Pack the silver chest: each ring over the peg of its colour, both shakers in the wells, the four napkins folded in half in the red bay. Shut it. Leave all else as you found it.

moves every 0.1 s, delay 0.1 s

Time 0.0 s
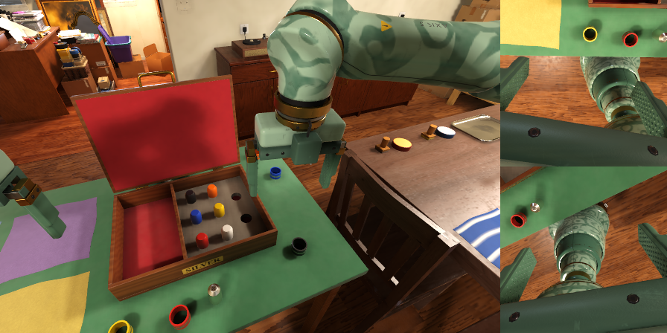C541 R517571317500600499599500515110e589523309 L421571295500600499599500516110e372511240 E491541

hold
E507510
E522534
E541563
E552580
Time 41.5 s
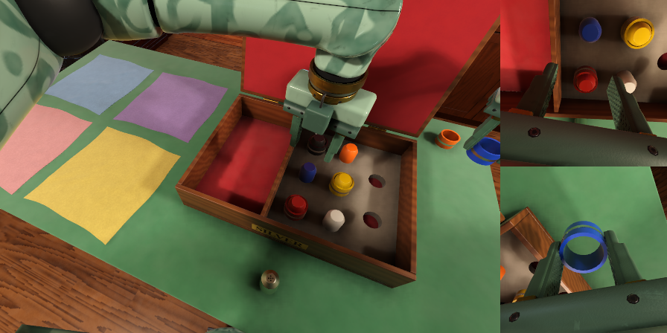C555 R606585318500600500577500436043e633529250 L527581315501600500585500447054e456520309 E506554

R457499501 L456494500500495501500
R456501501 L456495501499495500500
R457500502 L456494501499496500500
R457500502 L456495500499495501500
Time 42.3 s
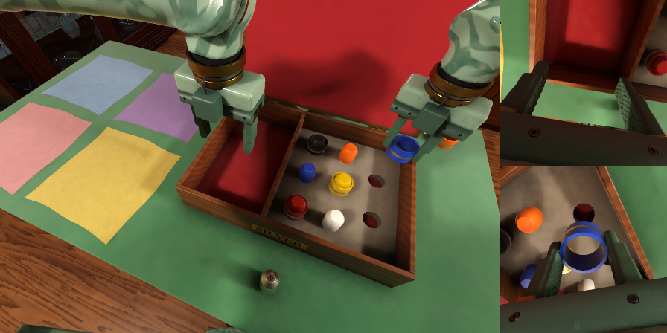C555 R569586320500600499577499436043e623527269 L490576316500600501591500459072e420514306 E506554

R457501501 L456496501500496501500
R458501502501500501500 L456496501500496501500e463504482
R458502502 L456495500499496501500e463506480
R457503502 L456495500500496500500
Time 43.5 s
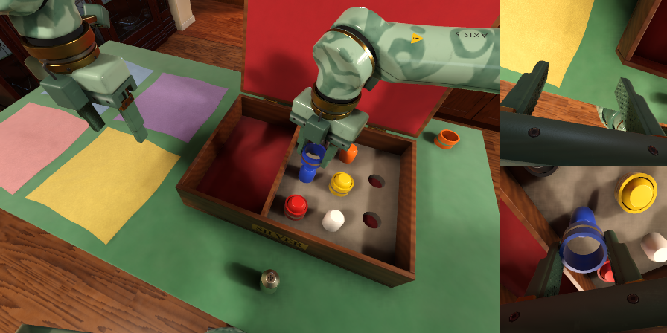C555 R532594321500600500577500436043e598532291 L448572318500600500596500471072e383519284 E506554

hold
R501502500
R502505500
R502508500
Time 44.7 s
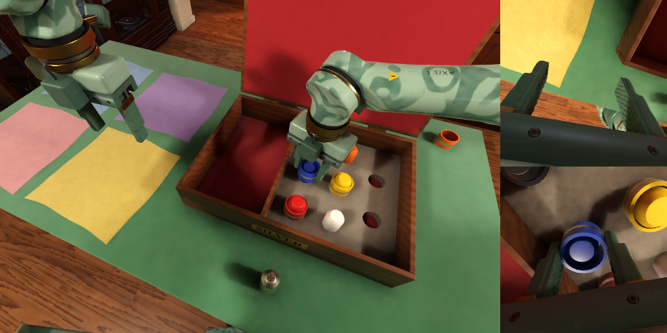C555 R532607322500600500577500436043e597539291 L448572318500600500596500471072e383519284 E506554

R500506500
R500503500
hold
hold
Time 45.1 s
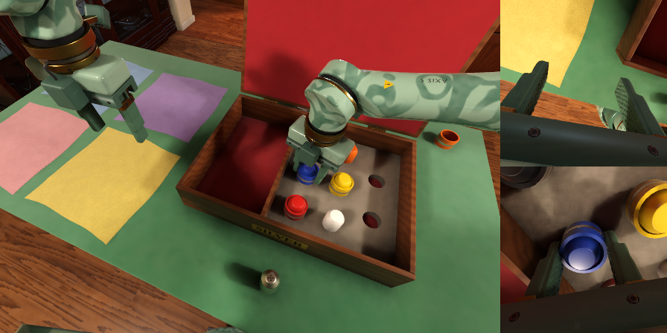C555 R532610322500600500577500436043e597541291 L448572318500600500596500471072e383519284 E506554

hold
R500499499500500500511
hold
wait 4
R500492500
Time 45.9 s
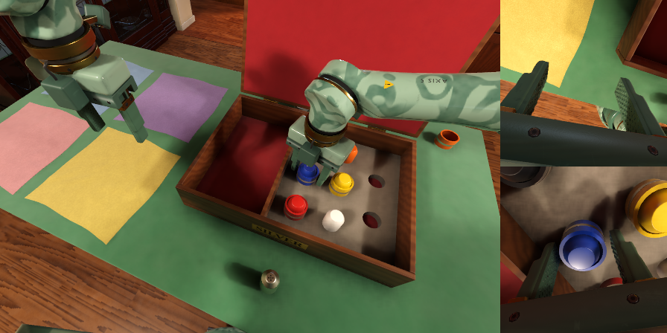C555 R532610322500600500577500436054e597541291 L448572318500600500596500471072e383519284 E506554

R500484500
R500475499
R502469498
R511463496
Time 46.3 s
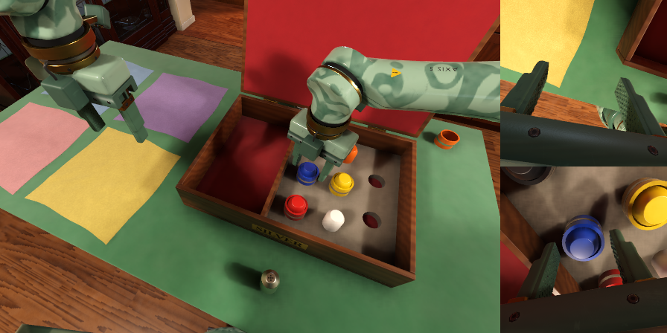C555 R532603322500600500577500436054e597537291 L448572318500600500596500471072e383519284 E506554

R521462492
R533471489
R543482487500500499516
R549491487501500499500
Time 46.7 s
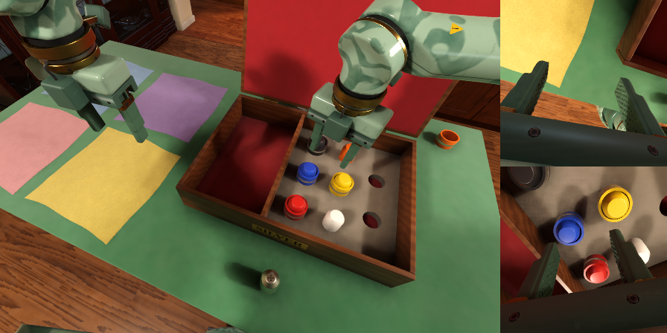C555 R541589319499600500577501436054e606528286 L448572318500600500596500471072e383519284 E506554

R550495487501500498500
R550497487501500498500
R550498487501500498500
R550499488501500498500
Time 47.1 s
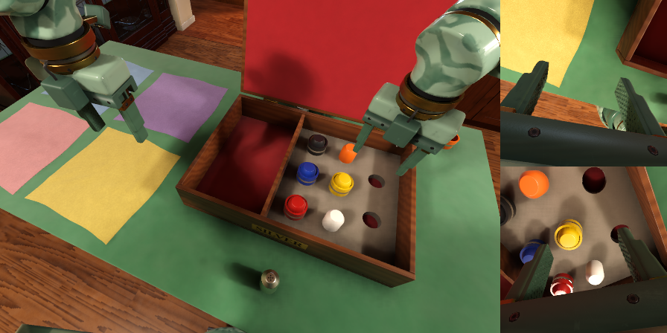C555 R562586314501600502577501436070e621526271 L448572318500600500596500471072e383519284 E506554

R551500488501500498500
R551500490502500497500
R551501492502500497500
R551501496502500498500
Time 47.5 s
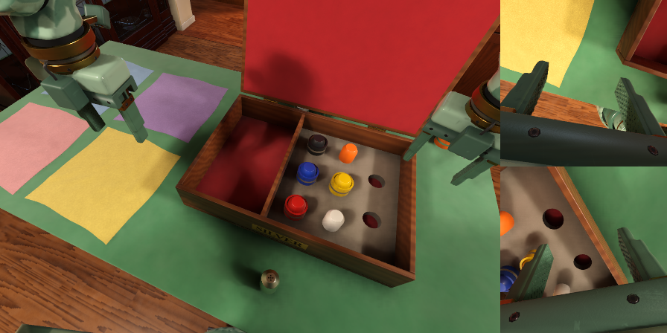C555 R583586309503600505577501436070e632527254 L448572318500600500596500471072e383519284 E506554

R551502500502500498500
R550503508501500497500
R547503517501501497500
R540505528502501497500
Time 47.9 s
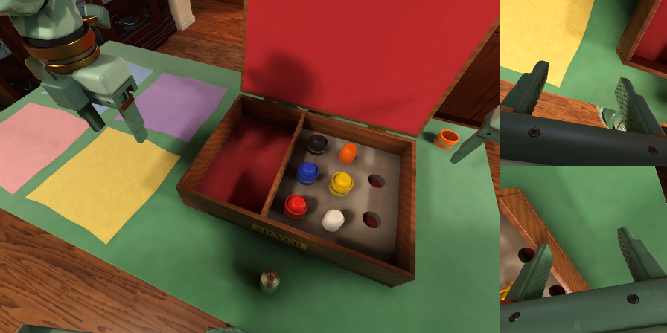C555 R605587310506600508577501436070e636530242 L448572318500600500596500471072e383519284 E506554

R532506537
R525507543502500498500
R521508546502500498500
R518511547
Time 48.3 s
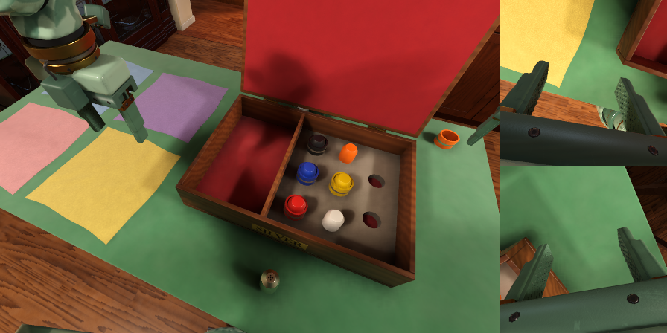C555 R620589324508599510577500436070e634530249 L448572318500600500596500471072e383519284 E506554

R515513546501499498500
R511514540
R508513533
R506510525
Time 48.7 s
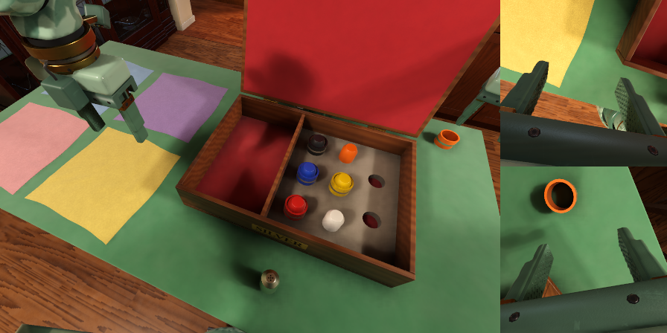C555 R626595343509599510577500436070e626532265 L448572318500600500596500471072e383519284 E506554

R503507518
R501504510
hold
R499500500
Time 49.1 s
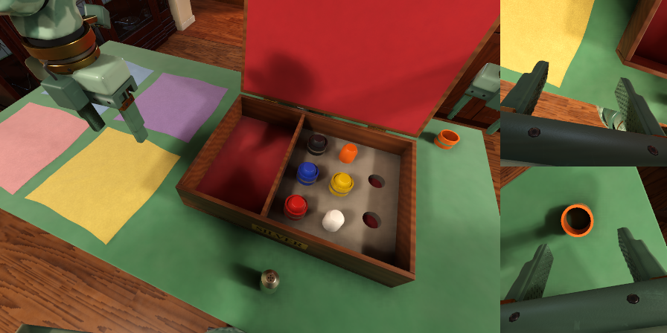C555 R628598351509599511577500436070e620534273 L448572318500600500596500471072e383519284 E506554

hold
hold
hold
R499505501
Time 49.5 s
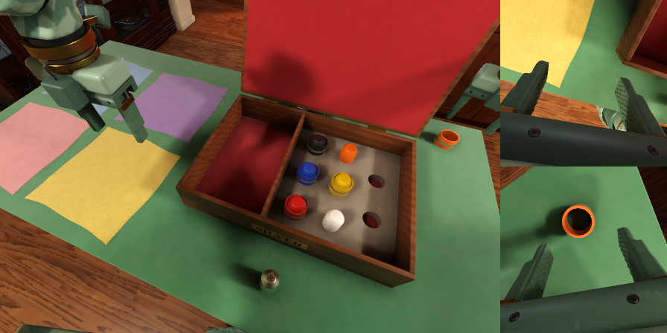C555 R628598351509599511577500436070e620534273 L448572318500600500596500471072e383519284 E506554

R499512503
R499520504501501500500
R499525505
R500527504
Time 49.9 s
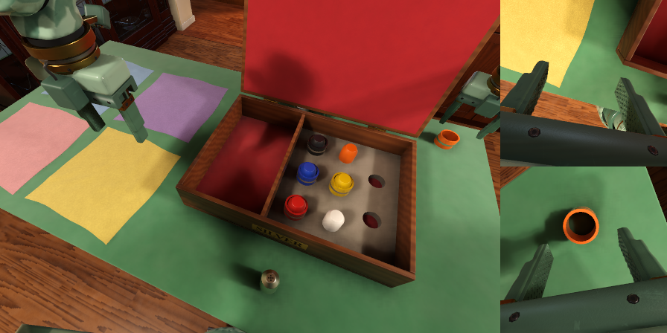C555 R628605353510599512576500436070e619537274 L448572318500600500596500471072e383519284 E506554

R501527503
R502522502
R501516501
hold
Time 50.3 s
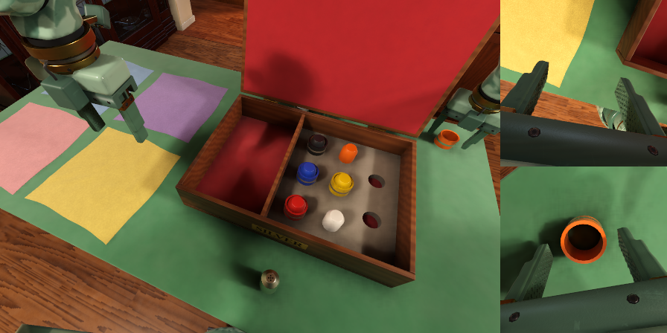C555 R628616354509599512576500436070e616543277 L448572318500600500596500471072e383519284 E506554

R500501500
hold
hold
R499500499500500500495
hold
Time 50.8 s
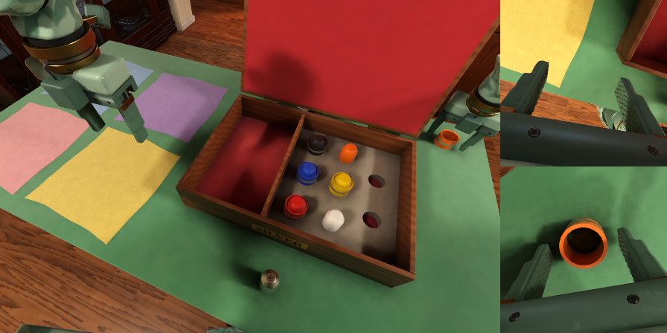C555 R628617354509599512576500436070e615545278 L448572318500600500596500471072e383519284 E506554

R500499499500500500495
hold
R500499500500500500495
hold
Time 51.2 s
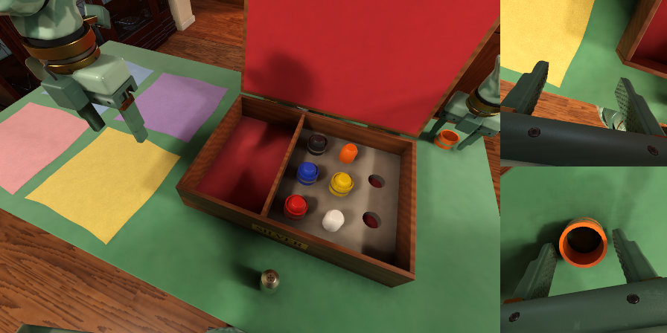C555 R628617354509599512576500436060e615545278 L448572318500600500596500471072e383519284 E506554

R500499500500500500495
hold
R500500499500500500495
hold
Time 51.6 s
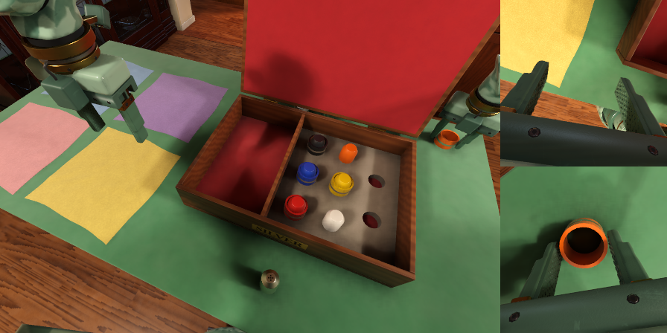C555 R628617354509599512576500436050e615545278 L448572318500600500596500471072e383519284 E506554

R500499499500500500495
R500499500
hold
hold
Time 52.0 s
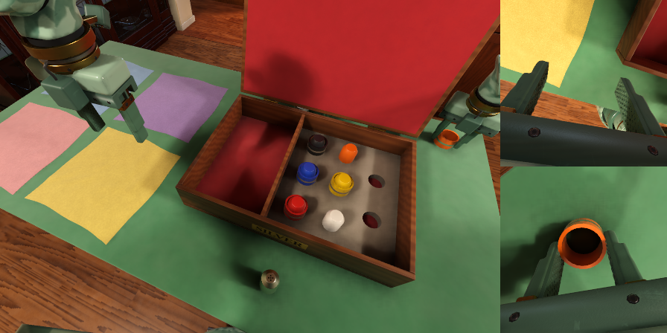C555 R628617354509599512576500436043e615545278 L448572318500600500596500471072e383519284 E506554

R500499499500500500495
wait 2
R500493499
R500486499
R499478498
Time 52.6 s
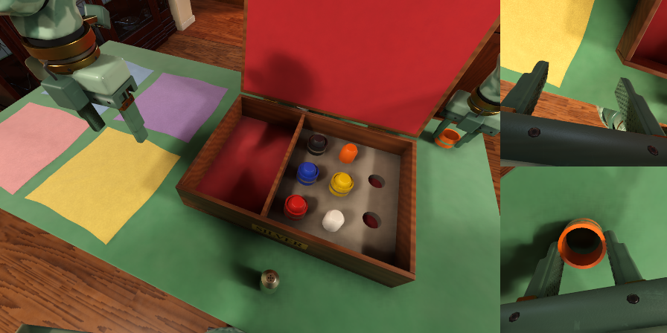C555 R628615354509599512577500436043e615544278 L448572318500600500596500471072e383519284 E506554

R500472496
R499466491
R498462485
R496462478
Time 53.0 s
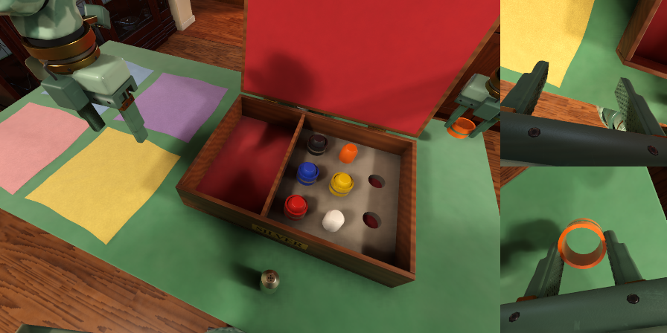C555 R628603351510599512577500436043e619538274 L448572318500600500596500471072e383519284 E506554

R493467472
R490475467
R487482463
R485487460
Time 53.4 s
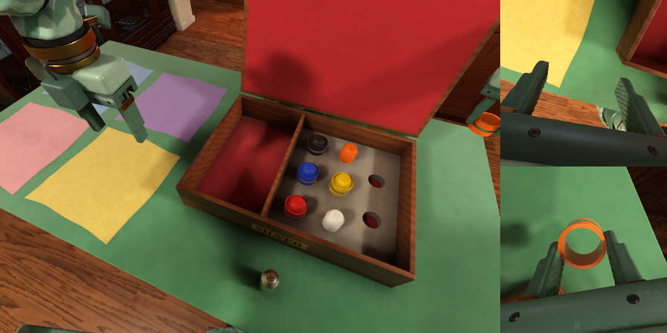C555 R625590339510599512577500436043e628530262 L448572318500600500596500471072e383519284 E506554

R483491459
R479494461
R475496464
R468497472500500501500
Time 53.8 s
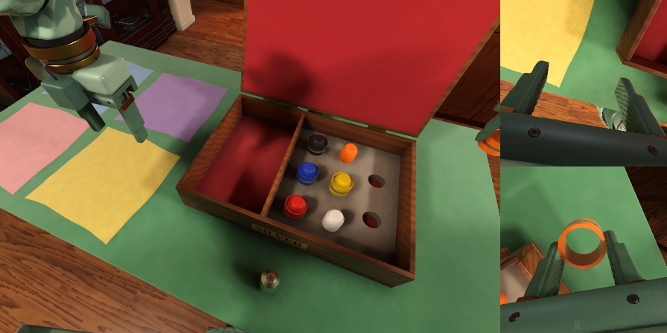C555 R617586323510599512577500436043e634529248 L448572318500600500596500471072e383519284 E506554

R462498482
R457499493
R456499502
R456500509e488492529
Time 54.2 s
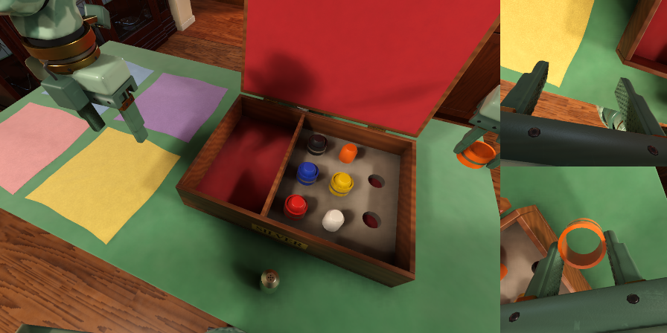C555 R601586316510599512577500436043e635529247 L448572318500600500596500471072e383519284 E506554

R457500512
R458500515
R459501516
R460502517
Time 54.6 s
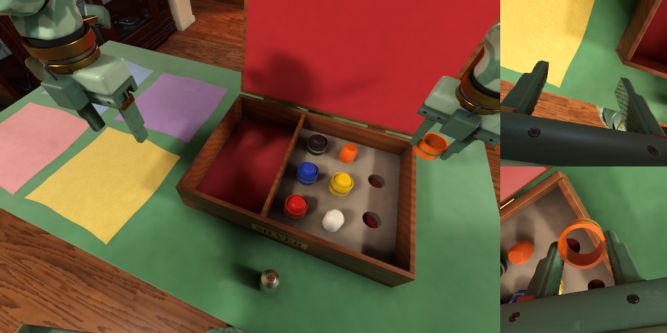C555 R583586322510599512577500436043e628526261 L448572318500600500596500471072e383519284 E506554

R461501519
R462502521
R465505522
R473509521
